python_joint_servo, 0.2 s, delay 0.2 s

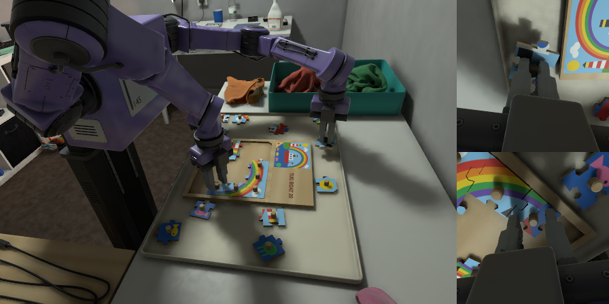R joints 132 22 39 133 -61 -50 131, 334 -104 38, 0 1 -100, -53 -85 0, 30. L joints 78 25 99 71 -66 -110 -15, 596 122 54, 0 0 -100, -99 11 0, 11. Torso joints 661. Base. Camera 575 -615 534, -29 76 -58, 95 29 -10
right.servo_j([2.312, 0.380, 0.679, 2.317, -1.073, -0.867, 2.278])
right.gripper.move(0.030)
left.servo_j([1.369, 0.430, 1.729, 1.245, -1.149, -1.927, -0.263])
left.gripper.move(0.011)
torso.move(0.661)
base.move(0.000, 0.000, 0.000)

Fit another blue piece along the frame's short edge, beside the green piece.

right.servo_j([2.327, 0.469, 0.689, 2.248, -0.965, -0.976, 2.150])
left.servo_j([1.350, 0.497, 1.753, 1.595, -1.087, -2.029, -0.372])
left.gripper.move(0.007)
